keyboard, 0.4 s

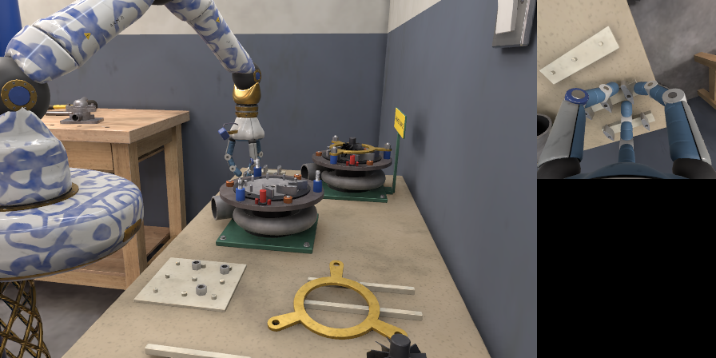R -56 292 1062, -1 100 -1, -40 0 92, 26, tips 0 -21 147, 18 10 146, -18 11 147. Base. Camera 317, 0 28 96, 100 -1 0

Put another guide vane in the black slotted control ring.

> x11 thumb 0 6 0 index -3 -2 1 middle 6 -3 1
